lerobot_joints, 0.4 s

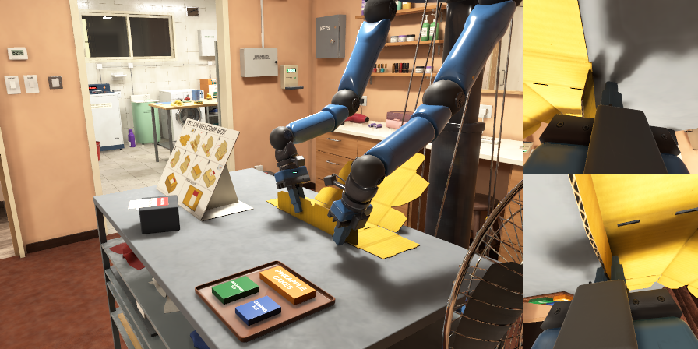R joints -8 24 58 25 -79 94, 565 -56 879, 0 43 -90, -100 2 1, 7. L joints 4 36 34 26 -75 75, 603 154 864, -3 -43 -90, 100 -7 0, 0. Torso joints 815. Base. Camera 1306 894 1316, -52 -81 -26, -84 54 -3
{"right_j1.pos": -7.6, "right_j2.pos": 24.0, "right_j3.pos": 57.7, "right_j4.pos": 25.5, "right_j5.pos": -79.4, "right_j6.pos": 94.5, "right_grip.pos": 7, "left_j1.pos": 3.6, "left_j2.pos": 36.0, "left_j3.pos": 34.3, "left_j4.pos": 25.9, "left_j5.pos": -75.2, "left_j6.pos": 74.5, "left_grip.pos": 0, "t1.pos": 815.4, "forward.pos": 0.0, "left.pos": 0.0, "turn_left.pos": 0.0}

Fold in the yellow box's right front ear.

{"right_j1.pos": -7.6, "right_j2.pos": 23.8, "right_j3.pos": 57.8, "right_j4.pos": 25.5, "right_j5.pos": -79.0, "right_j6.pos": 94.4, "right_grip.pos": 0, "left_j1.pos": 5.0, "left_j2.pos": 32.0, "left_j3.pos": 41.7, "left_j4.pos": 24.1, "left_j5.pos": -81.8, "left_j6.pos": 69.6, "left_grip.pos": 0, "t1.pos": 815.2, "forward.pos": 0.0, "left.pos": 0.0, "turn_left.pos": 0.0}
